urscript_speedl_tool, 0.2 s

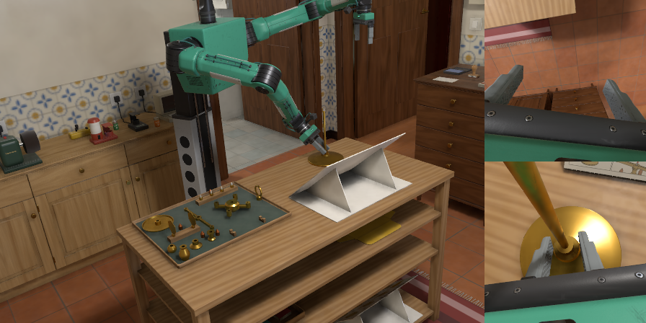R 293 852 2009, 63 69 -35, -49 0 -87, 36. L 523 418 2249, 0 100 0, -28 0 96, 110. Base. Camera 902, -4 40 92, 99 10 0

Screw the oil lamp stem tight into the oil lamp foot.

speedl(in_tool([0.002, 0.002, 0.002, 0.00, 0.00, 0.00]), a=5) # right
rq_move(219) # right
speedl(in_tool([0.000, 0.000, 0.000, 0.00, 0.00, 0.00]), a=5) # left
rq_move(0) # left
set_base([0.000, 0.000, 0.00])
